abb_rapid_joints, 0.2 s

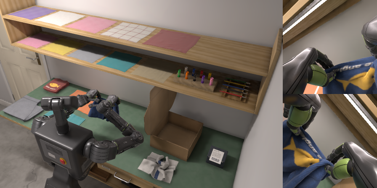R joints 63 13 -51 124 10 -103 42, 504 -4 316, 52 -1 -85, 82 27 50, 1, tips 16 41 124, 21 58 126, 4 58 126, -12 51 122, -28 53 109. L joints 58 22 -43 132 3 -115 61, 502 129 321, 53 -3 -85, -82 -28 -50, 4, tips 18 -40 123, 21 -59 125, 4 -59 125, -13 -54 121, -28 -55 109. Torso joints 442. Base. Camera -623 -812 1384, 72 38 -58, 46 -89 0
T_ROB_R: MoveAbsJ [62.6,13.3,-50.6,123.6,10.4,-102.6,42.1], vmax, fine, tool0;
T_ROB_R: g_MoveTo 1.3;
T_ROB_R: Set_thumb [16.1,41.4,123.6];
T_ROB_R: Set_index [21.5,57.7,125.7];
T_ROB_R: Set_middle [4.2,57.7,126.0];
T_ROB_R: Set_ring [-12.4,50.6,121.6];
T_ROB_R: Set_little [-27.9,52.7,109.1];
T_ROB_L: MoveAbsJ [57.7,22.3,-42.6,131.5,3.1,-114.6,61.0], vmax, fine, tool0;
T_ROB_L: g_MoveTo 4.3;
T_ROB_L: Set_thumb [17.8,-39.6,123.1];
T_ROB_L: Set_index [21.1,-59.2,125.4];
T_ROB_L: Set_middle [4.3,-58.5,125.2];
T_ROB_L: Set_ring [-12.9,-53.8,121.4];
T_ROB_L: Set_little [-27.9,-54.9,109.3];
Set_torso [441.6];
Set_base [0.0,0.0,0.0];

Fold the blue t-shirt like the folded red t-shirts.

T_ROB_R: MoveAbsJ [62.7,13.2,-50.7,123.3,10.4,-102.7,41.9], vmax, fine, tool0;
T_ROB_R: g_MoveTo 0.0;
T_ROB_R: Set_thumb [16.8,54.8,118.2];
T_ROB_R: Set_index [20.5,47.4,122.1];
T_ROB_R: Set_middle [4.2,52.4,123.5];
T_ROB_R: Set_little [-27.8,52.6,109.1];
T_ROB_L: MoveAbsJ [57.6,22.4,-42.6,131.4,3.0,-114.6,61.0], vmax, fine, tool0;
T_ROB_L: g_MoveTo 0.0;
T_ROB_L: Set_thumb [17.0,-52.3,118.1];
T_ROB_L: Set_index [20.5,-49.7,122.1];
T_ROB_L: Set_middle [4.7,-54.7,122.8];
T_ROB_L: Set_ring [-12.8,-53.9,122.0];
T_ROB_L: Set_little [-27.9,-54.8,109.3];
Set_base [-0.7,-0.8,0.0];
